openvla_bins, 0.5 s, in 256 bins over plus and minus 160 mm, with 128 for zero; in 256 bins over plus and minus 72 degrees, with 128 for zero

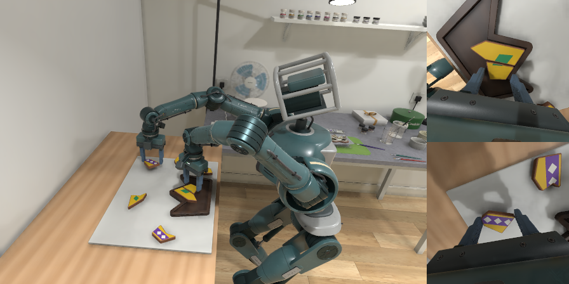R -265 78 1155, -6 87 49, 99 13 -11, 69. L -80 162 1024, -6 87 48, -74 -36 56, 57. Base. Camera 695, 6 -87 -49

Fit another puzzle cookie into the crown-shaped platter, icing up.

200 148 76 125 165 149 152 95 159 50 124 195 165 114 128 128 128
